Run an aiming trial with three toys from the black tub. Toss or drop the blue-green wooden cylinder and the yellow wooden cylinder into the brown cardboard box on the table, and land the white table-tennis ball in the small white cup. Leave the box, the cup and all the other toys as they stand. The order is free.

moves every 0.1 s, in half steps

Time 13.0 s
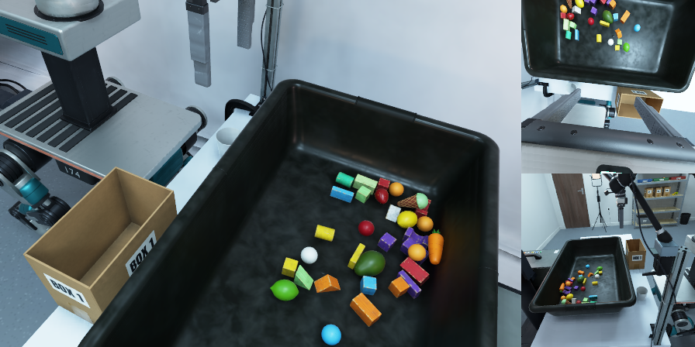C546 R489587398500600500456500410128e425493455

hold
R500504500
R500514500e500514500
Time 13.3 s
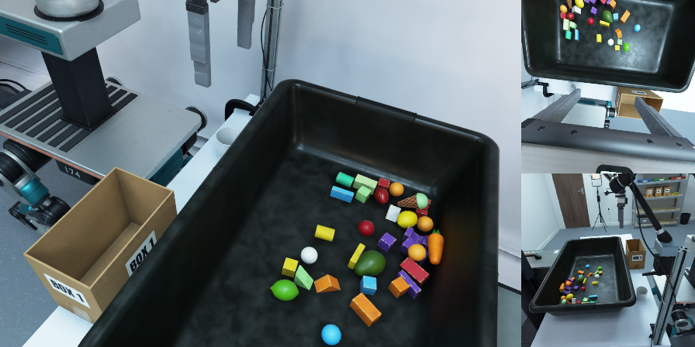C546 R489588398500600500456500410128e425493455

R500528500e500530500
R500546500e500546500
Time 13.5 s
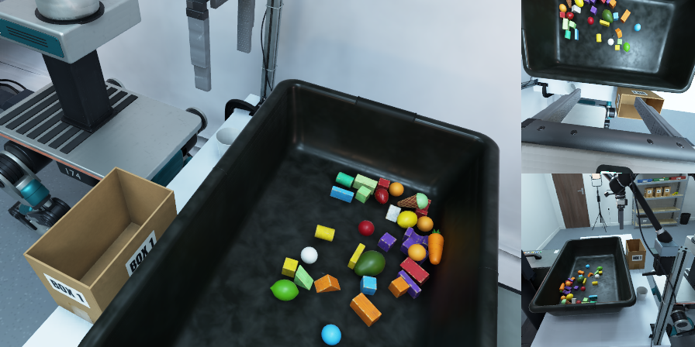C546 R489590398500600500456500410128e425495455

R500560500e502554499
R500566500e502556499
